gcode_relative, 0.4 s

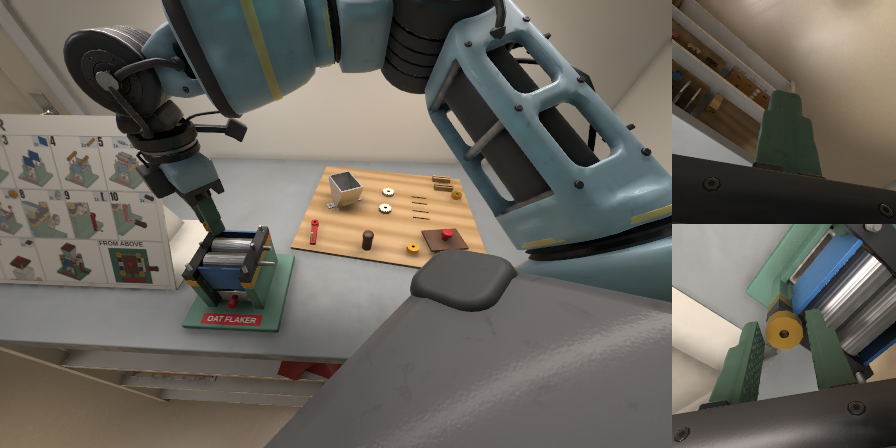R 533 -80 132, 0 0 -100, -99 -12 0, 32. L 374 362 247, 0 0 -100, 26 97 0, 0. Base. Head -42 44. Camera 191 -55 387, 54 -48 -69, -67 -75 0

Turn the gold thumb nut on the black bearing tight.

T1 G91 G1 X0.1 Y0.2 Z0.7 A-0.5 B0.3 C49.6 S31.8
T2 G91 G1 X0.0 Y0.0 Z0.0 A0.0 B0.0 C0.0 S0.2
